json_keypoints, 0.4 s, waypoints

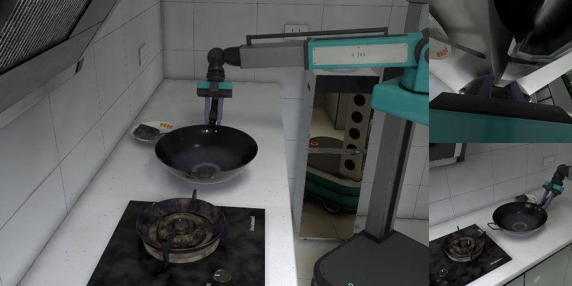R 540 -508 81, 41 42 -81, -71 70 0, 31. Camera 1480 657 719, -57 -70 -43, -78 63 1
{"arm": {"points": [490.9, -557.9, 178.5, 558.3, -525.7, 81.1, 521.8, -489.5, 81.3]}}

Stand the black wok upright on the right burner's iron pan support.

{"arm": {"points": [509.9, -539.6, 290.4, 571.4, -492.2, 198.4, 557.0, -477.9, 198.3]}}
